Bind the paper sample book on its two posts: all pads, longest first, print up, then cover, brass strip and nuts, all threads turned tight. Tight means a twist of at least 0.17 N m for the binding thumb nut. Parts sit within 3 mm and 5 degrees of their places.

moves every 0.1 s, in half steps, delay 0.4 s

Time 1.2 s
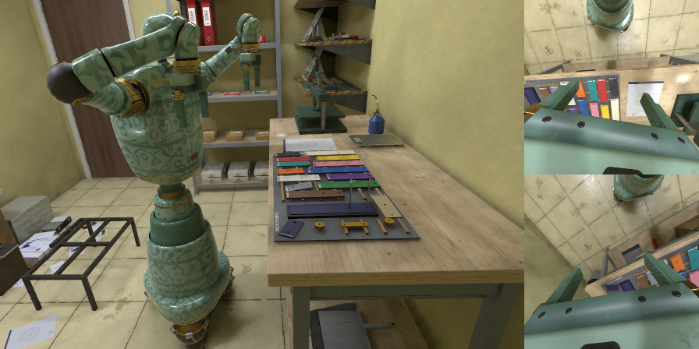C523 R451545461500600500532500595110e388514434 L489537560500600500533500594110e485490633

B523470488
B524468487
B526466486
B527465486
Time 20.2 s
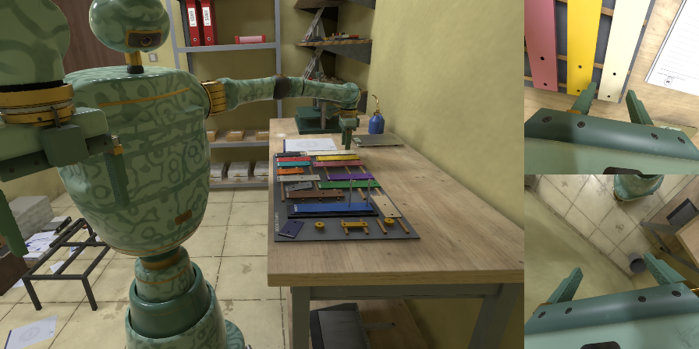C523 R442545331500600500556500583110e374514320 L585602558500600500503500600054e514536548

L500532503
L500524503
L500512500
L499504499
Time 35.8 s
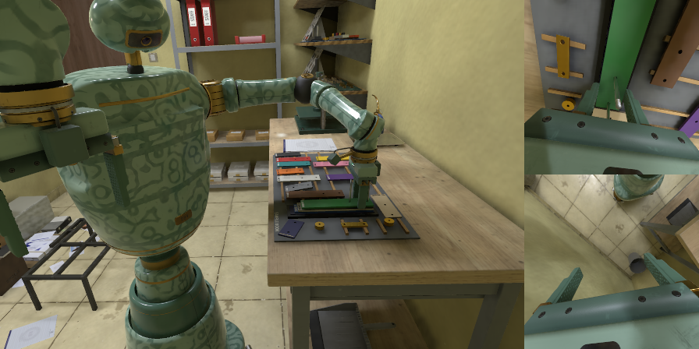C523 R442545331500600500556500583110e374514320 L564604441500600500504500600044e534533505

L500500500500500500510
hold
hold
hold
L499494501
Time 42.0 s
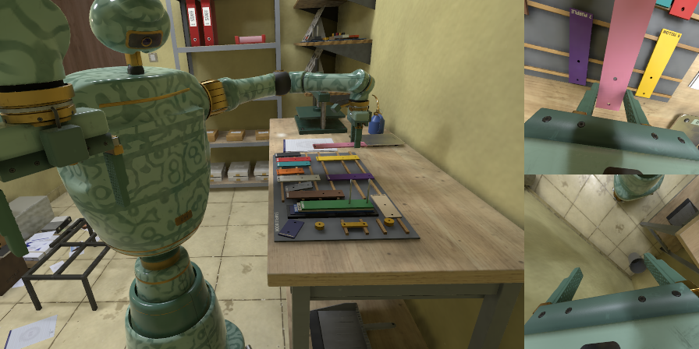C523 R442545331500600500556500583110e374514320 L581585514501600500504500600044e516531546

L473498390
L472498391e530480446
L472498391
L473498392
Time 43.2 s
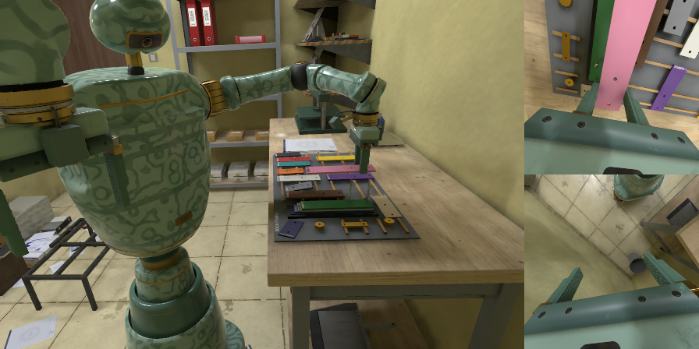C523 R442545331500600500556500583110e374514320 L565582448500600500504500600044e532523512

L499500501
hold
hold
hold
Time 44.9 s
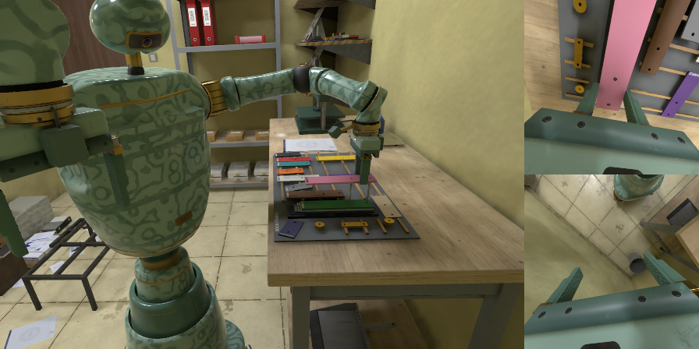C523 R442545331500600500556500583110e374514320 L564586441500600500504500600044e534525507

L500508500
hold
hold
hold
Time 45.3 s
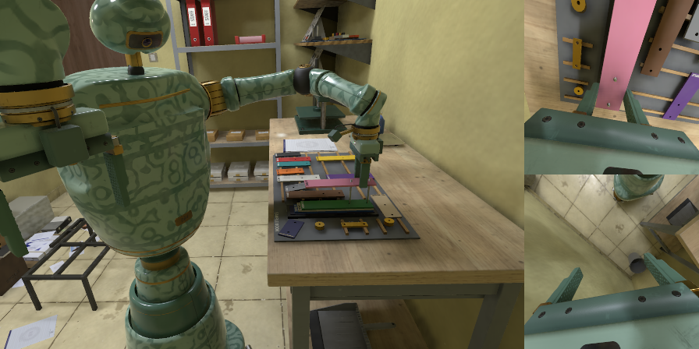C523 R442545331500600500556500583110e374514320 L564588441500600500504500600044e534526507

L499514501
L499532501
L499544501
L500546500
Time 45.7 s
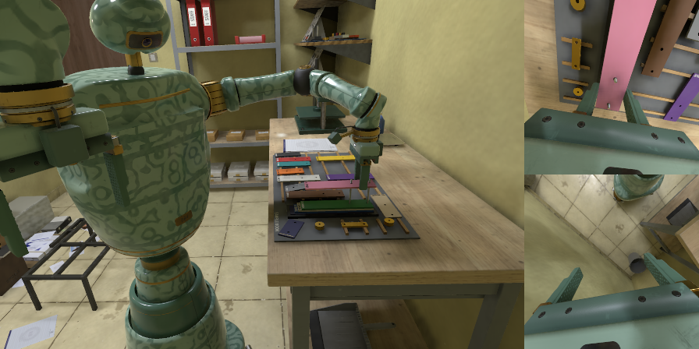C523 R442545331500600500556500583110e374514320 L564590441500600500504500600044e534526506

L500540500
L499534501
L499526501
L499518501
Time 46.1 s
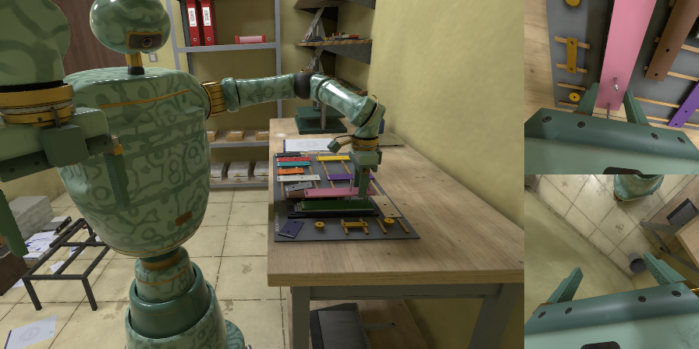C523 R442545331500600500556500583110e374514320 L564597441500600500504500600044e534529506

L500508500
hold
hold
hold
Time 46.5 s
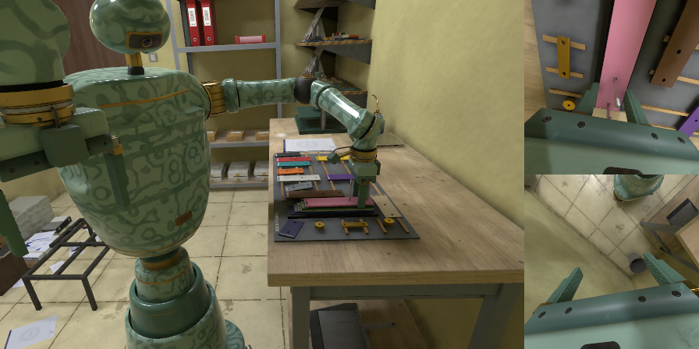C523 R442545331500600500556500583110e374514320 L564604441500600500504500600044e534533505

L499502501500498500510
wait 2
L500498500
L500486500
L500464500
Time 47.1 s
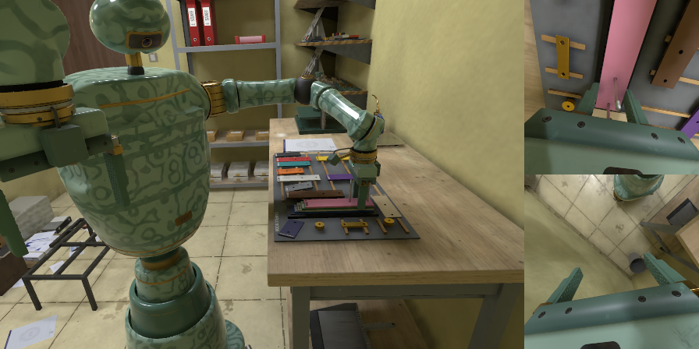C523 R442545331500600500556500583110e374514320 L564604441500600499504500600053e534533505

L500442500
L500422500
L496420504
L489432515
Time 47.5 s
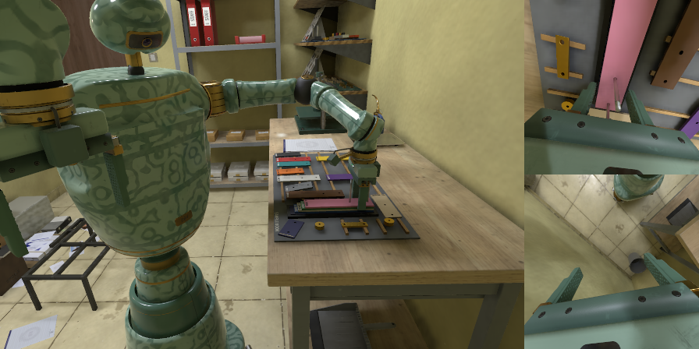C523 R442545331500600500556500583110e374514320 L564604441500600500504500600054e534533505

L482452529
L474472547e487480547
L468492557
L466510558
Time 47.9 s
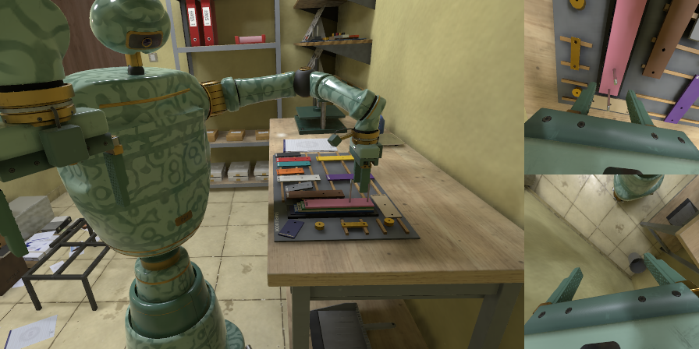C523 R442545331500600500556500583110e374514320 L564589442501600499504501600054e534527507

L466530556
L470546551
L474558544
L478566537
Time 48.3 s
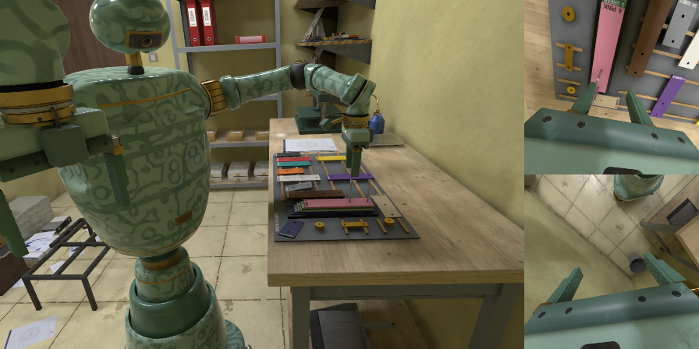C523 R442545331500600500556500583110e374514320 L559583450501600499504501600054e531523517

L483560528
L488544519
L492526512
hold
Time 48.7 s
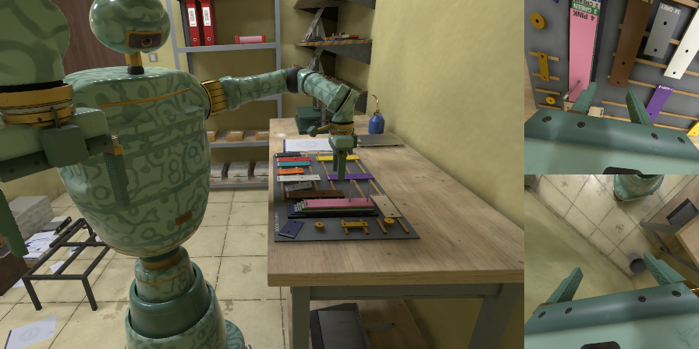C523 R442545331500600500556500583110e374514320 L552592461501600499504501600054e527528528

L499502501
hold
hold
L499516499
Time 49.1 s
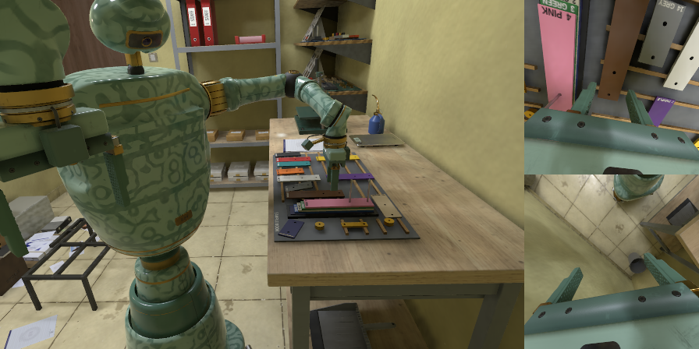C523 R442545331500600500556500583110e374514320 L550601465500600500504500600054e526532531

L499532499
L500532500
L499524501
L499512501
hold
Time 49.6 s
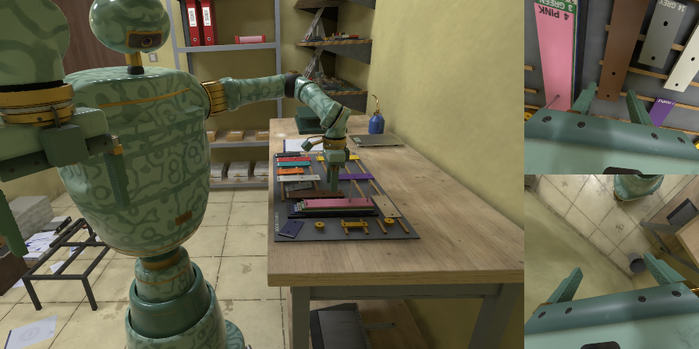C523 R442545331500600500556500583110e374514320 L550603465500600500504500600054e526532531

hold
L500498500500500500481
hold
hold
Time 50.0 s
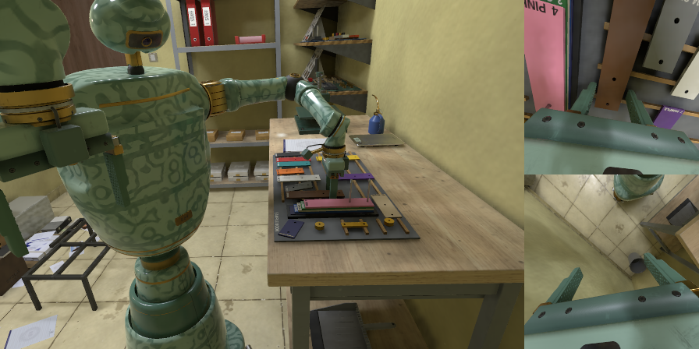C523 R442545331500600500556500583110e374514320 L549609465500600500504500600054e526534531

hold
L500496500
L499478499
L500454497
L501434496
L505422491
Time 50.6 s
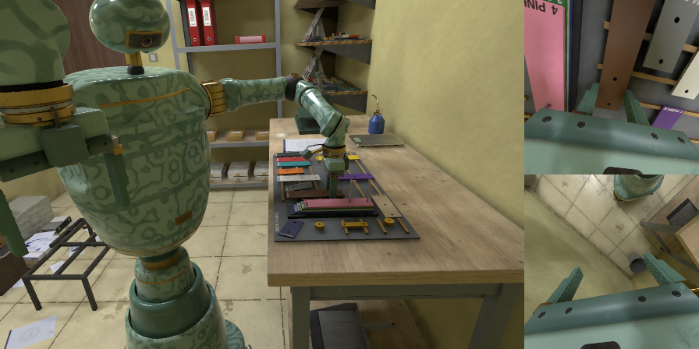C523 R442545331500600500556500583110e374514320 L550609465500600500504500600044e526534531

L508426485
L512434481
L514446475
L515458471
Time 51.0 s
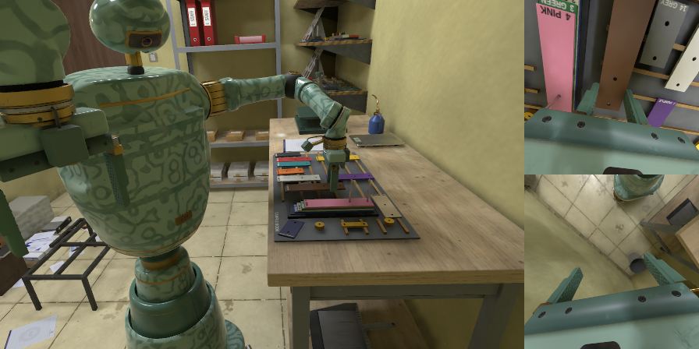C523 R442545331500600500556500583110e374514320 L550600464500600499504501600044e526532531

L519470466e514474464
L522480461e513480458
L529490450
L532498443
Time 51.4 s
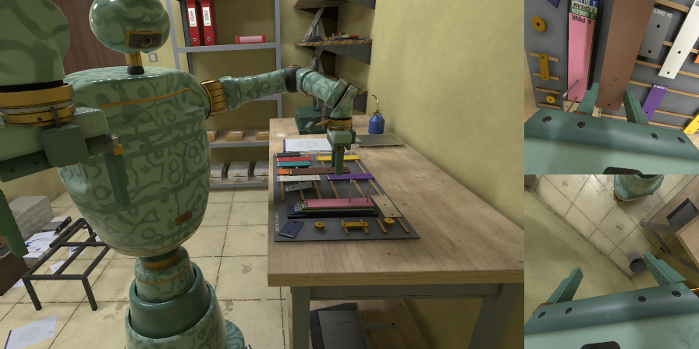C523 R442545331500600500556500583110e374514320 L552586461500600500504500600044e527526528

L532504443
L527510452
L518514468
L510516482
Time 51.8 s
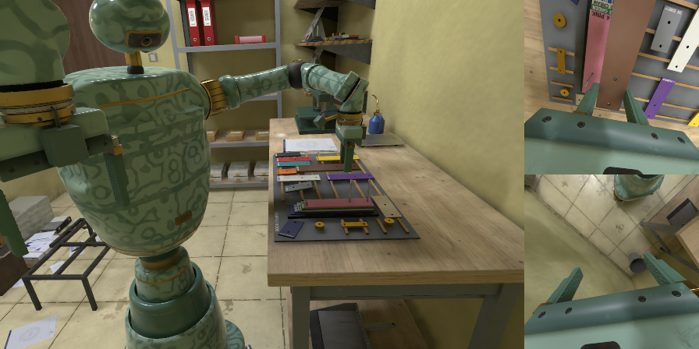C523 R442545331500600500556500583110e374514320 L557582452500600500504500600044e530523519

L504510493
L501504499
hold
hold
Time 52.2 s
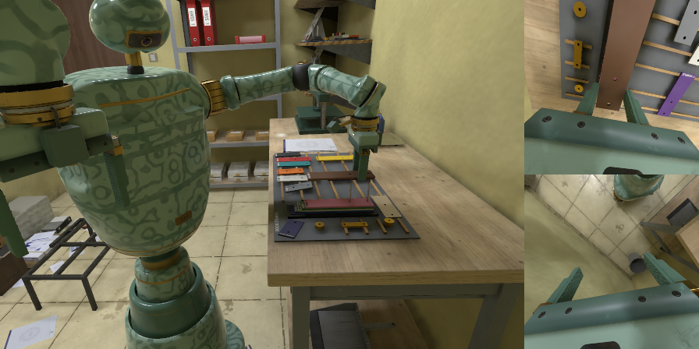C523 R442545331500600500556500583110e374514320 L563583442500600500504500600044e533523507

hold
L499504501500502500500
L499508501
L499510501
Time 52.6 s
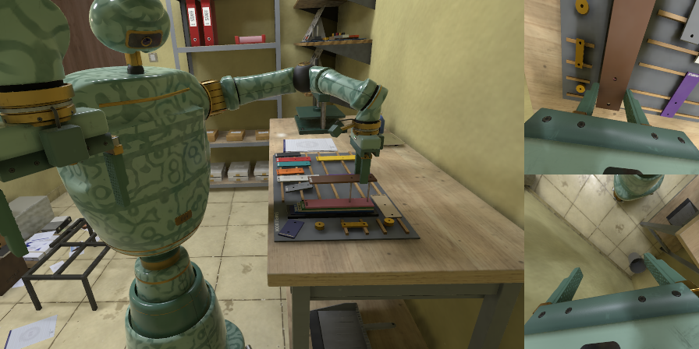C523 R442545331500600500556500583110e374514320 L564585441500600500504500600044e534524506

L500510500
L500510500
L499510501
L499510501
L500498500
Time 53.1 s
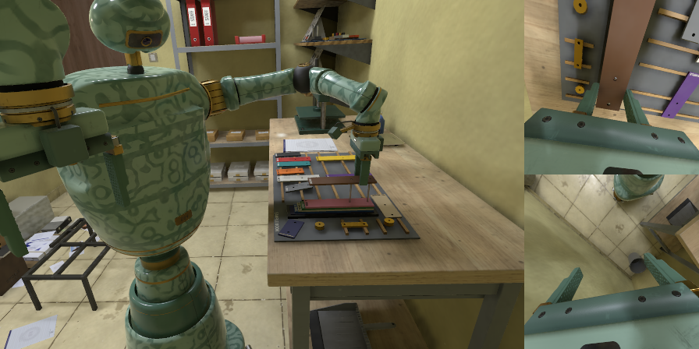C523 R442545331500600500556500583110e374514320 L564587441500600500505500600044e534525506

hold
hold
L499500501
hold
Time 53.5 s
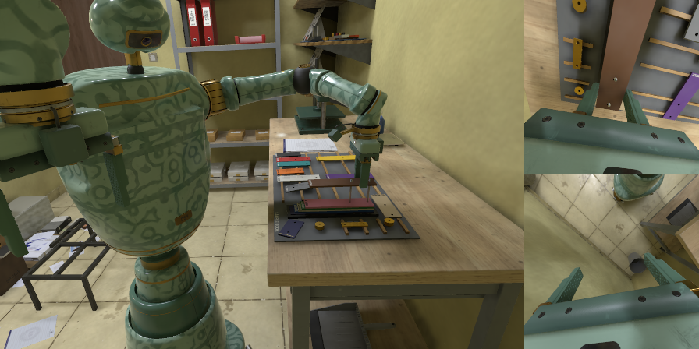C523 R442545331500600500556500583110e374514320 L564588441500600500504500600044e534525506

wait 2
L497496500
L497494500
L500500500
L500506500
L499510501
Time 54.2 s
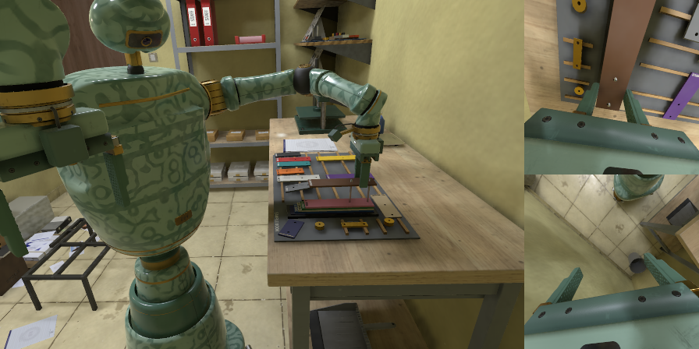C523 R442545331500600500556500583110e374514320 L564588441500600500505500600044e534525506

L500500500
hold
hold
L499500501
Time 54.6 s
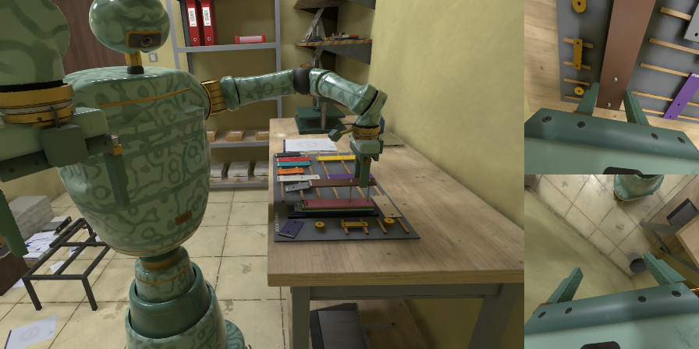C523 R442545331500600500556500583110e374514320 L564588441500600500505500600044e534525506

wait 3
L497496500
L497494500
L500498500
L500506500
L499510501
L500500500
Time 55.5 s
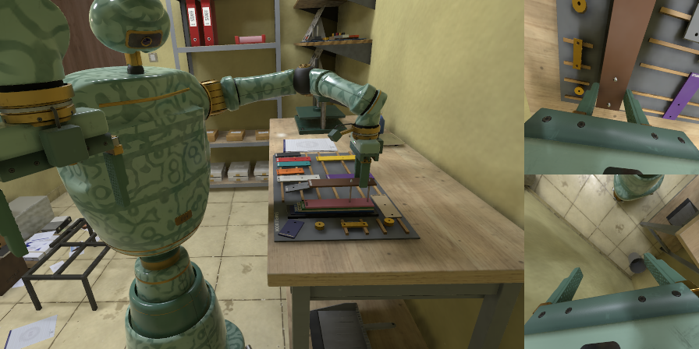C523 R442545331500600500556500583110e374514320 L564588441500600500505500600044e534525506

hold
hold
L499500501
hold
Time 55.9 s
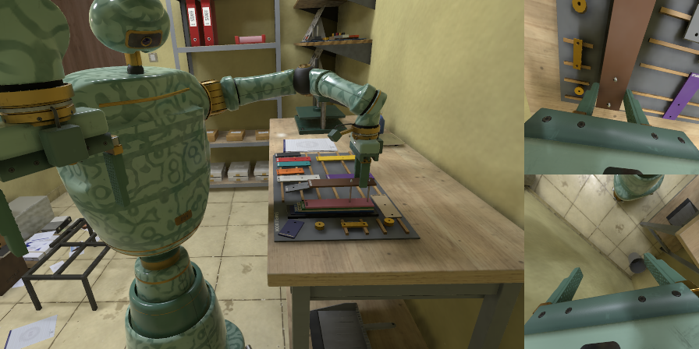C523 R442545331500600500556500583110e374514320 L564588441500600500505500600044e534526506

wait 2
L499496501
L499494501
L500498500
L500504500
L500508500
L499510501
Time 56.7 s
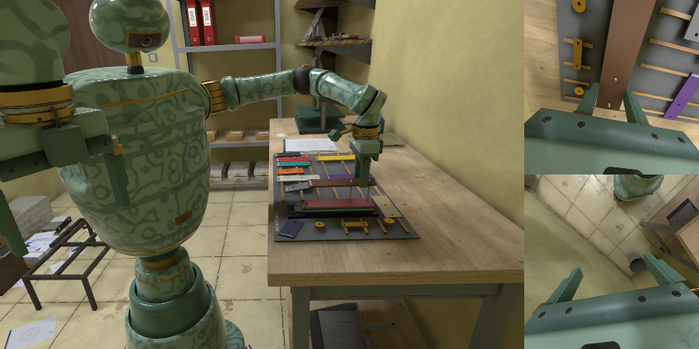C523 R442545331500600500556500583110e374514320 L564588441500600500505500600044e534525506

L499508501
hold
hold
L499518499
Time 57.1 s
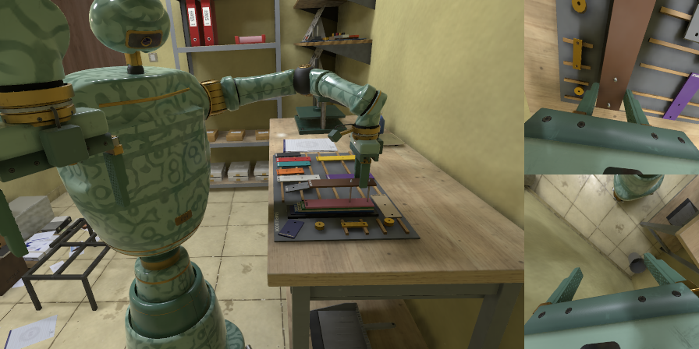C523 R442545331500600500556500583110e374514320 L564588441500600500505500600044e534526506

L499540499
L500552500
L500550500
L499538501
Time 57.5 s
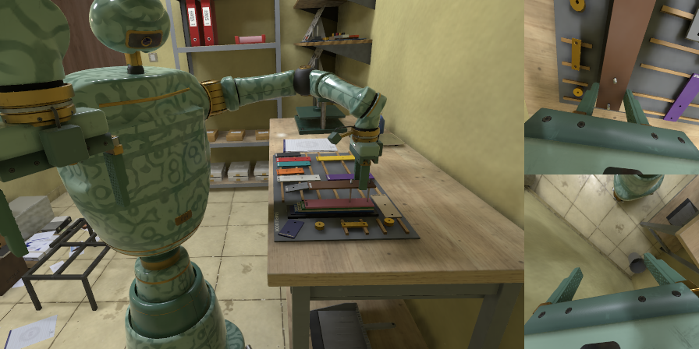C523 R442545331500600500556500583110e374514320 L564590441500600500505500600044e534526506

L499526501
L499512501
hold
hold
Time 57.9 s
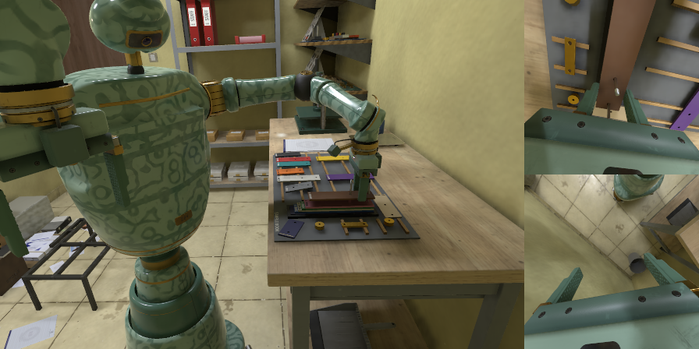C523 R442545331500600500556500583110e374514320 L564599441500600500505500600044e534531505

L500500500500500500510
hold
hold
hold
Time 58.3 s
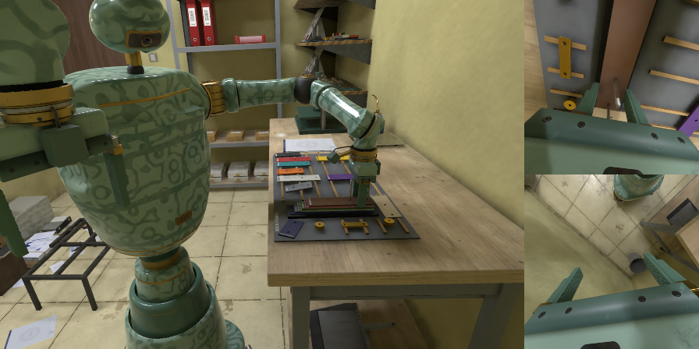C523 R442545331500600500556500583110e374514320 L564603441500600500505500600044e534533505

L499494501
L499474501
L499450501
L500426503
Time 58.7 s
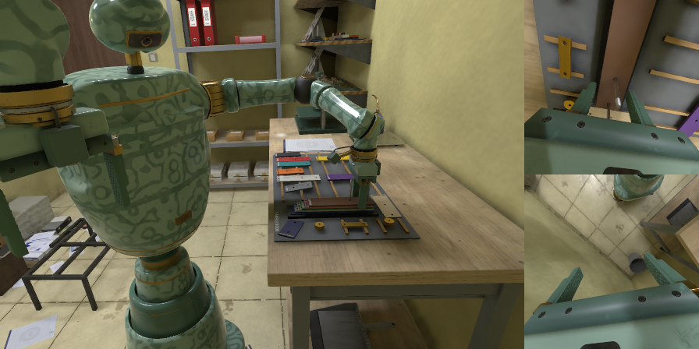C523 R442545331500600500556500583110e374514320 L564603441500600500505500600054e534533505

L502414507
L506426527
L510450549
L515476578
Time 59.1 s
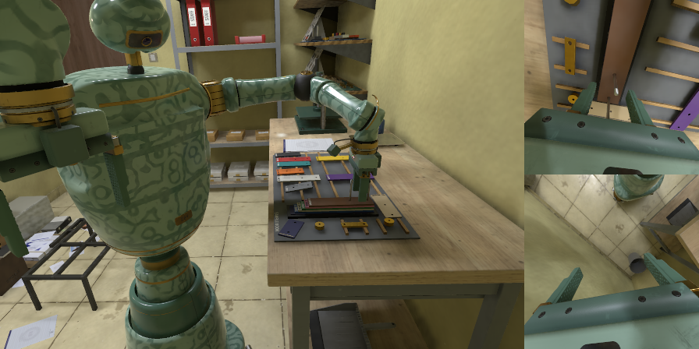C523 R442545331500600500556500583110e374514320 L564596441500600500505500600054e534531506

L521492597
L523498606
L523498606
L521498605
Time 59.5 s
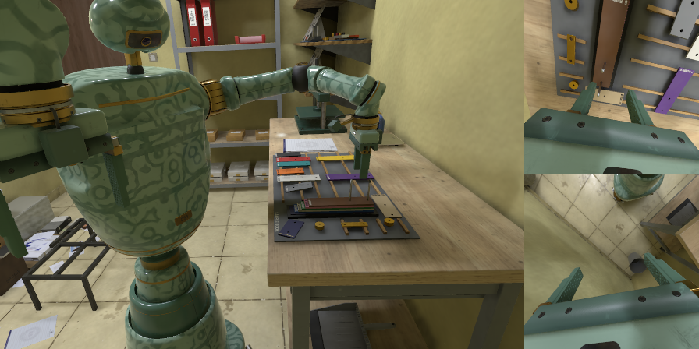C523 R442545331500600500556500583110e374514320 L565583448501600499505501600054e533524511

L521500605501498501500
L521500605
L520500607
L521498605
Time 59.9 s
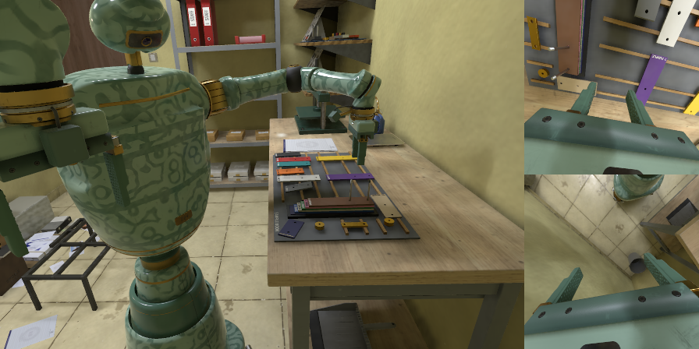C523 R442545331500600500556500583110e374514320 L570582471500600499505501600054e527526527

L521498605
L521500605
L521502605
L522508604
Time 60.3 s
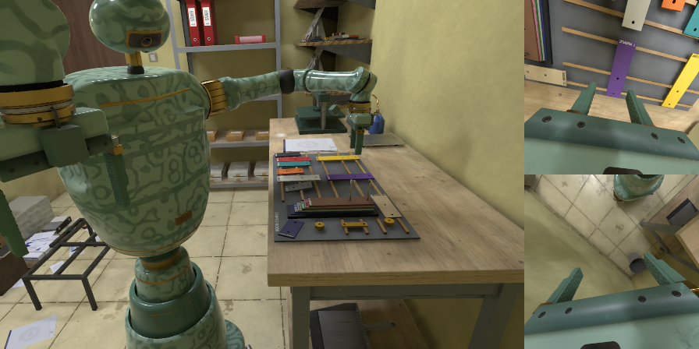C523 R442545331500600500556500583110e374514320 L574582493500600499504501600054e521529539

L519522601
L518542594
L517558583
L515566570
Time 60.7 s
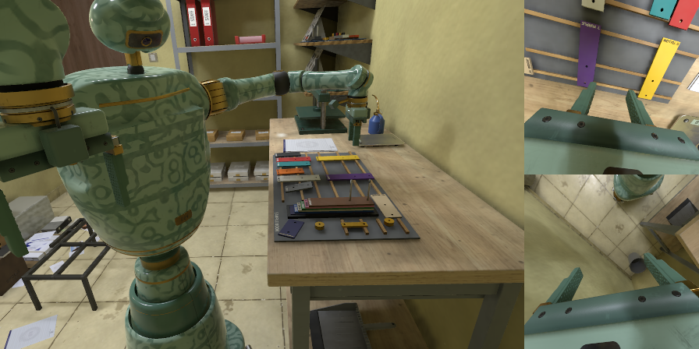C523 R442545331500600500556500583110e374514320 L579582515500600499504501600054e515532547

L512562559
L509548543
L507534528
L502518513
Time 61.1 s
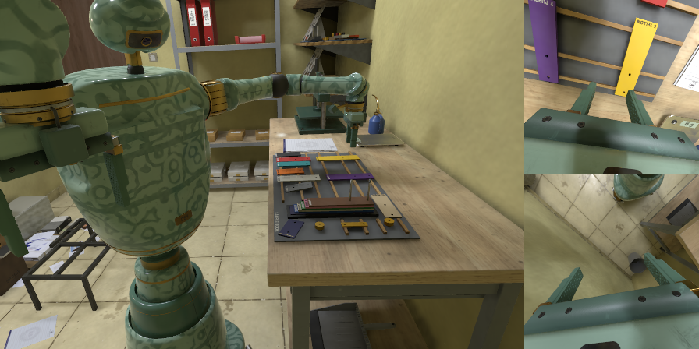C523 R442545331500600500556500583110e374514320 L583592534500600499504501600054e512534549

hold
hold
L500498500
L500502500
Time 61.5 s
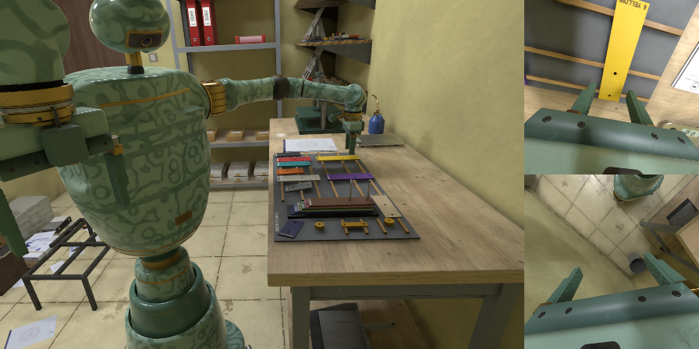C523 R442545331500600500556500583110e374514320 L584602543500600500504500600054e513536548

L500516500
L500530500
L500530500
L500522500
L500512500
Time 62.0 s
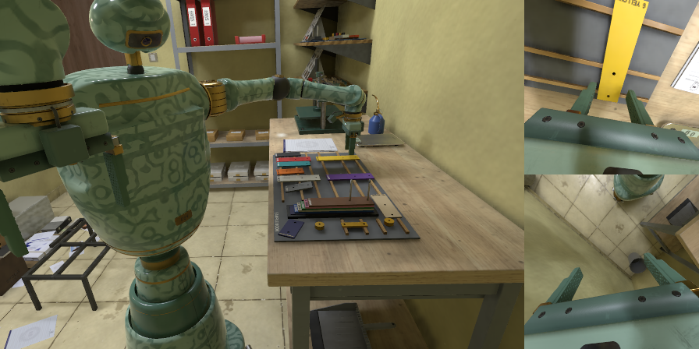C523 R442545331500600500556500583110e374514320 L585602543500600500504500600054e513536548

hold
hold
hold
L497498500500500500481
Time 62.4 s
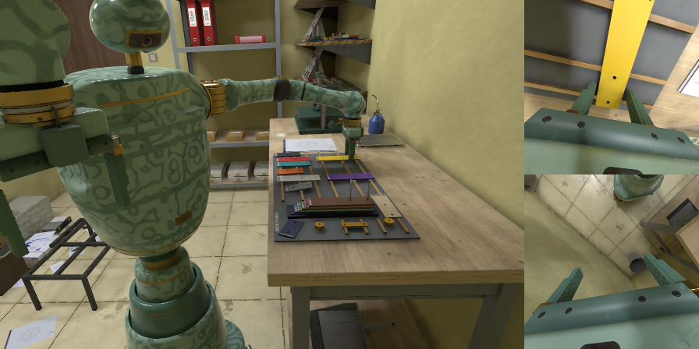C523 R442545331500600500556500583110e374514320 L585608543500600500504500600054e514537547

hold
hold
hold
L500486500
